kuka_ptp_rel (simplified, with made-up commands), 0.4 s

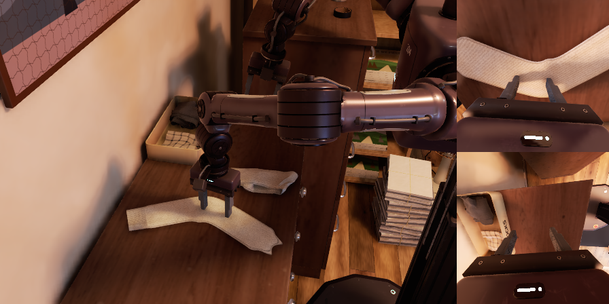R joints 119 41 -116 116 -71 5 73, 477 -157 141, 21 0 -98, -98 0 -21, 70. L joints 103 33 -124 89 -64 12 42, 527 202 19, 0 0 -100, 97 -22 0, 56. Torso joints 825. Base. Camera 332 947 766, 17 -78 -60, -98 -21 0

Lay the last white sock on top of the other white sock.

R: PTP_REL {A1 -0.11, A2 -0.20, A3 -0.05, A4 -0.41, A5 0.06, A6 0.10, A7 -0.21}
L: PTP_REL {A1 -1.25, A2 -0.53, A3 -0.18, A4 -1.22, A5 0.79, A6 -0.38, A7 -0.43}
L: GRIP(45.7)
